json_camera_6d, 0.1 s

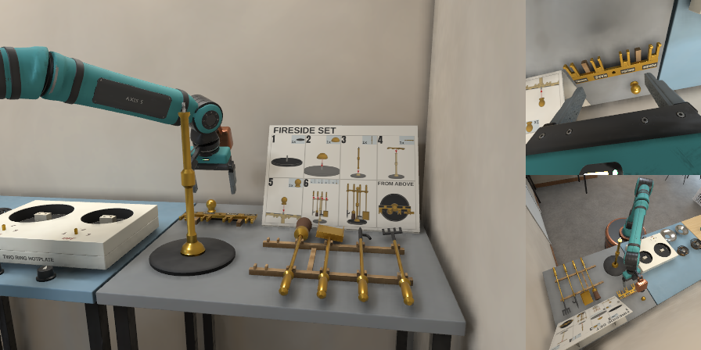R -135 36 1229, 8 84 54, -98 -3 18, 100. Base. Camera 425, -2 -97 -23
{"arm": {"position": [-0.135, 0.036, 1.229], "rotation": [-0.166, 0.548, -0.820, -0.983, -0.028, 0.180], "gripper": 0.100}, "base": [0.000, 0.000, 0.000]}

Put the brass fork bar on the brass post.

{"arm": {"position": [-0.135, 0.041, 1.231], "rotation": [-0.167, 0.548, -0.820, -0.983, -0.029, 0.181], "gripper": 0.100}, "base": [0.000, 0.000, 0.000]}
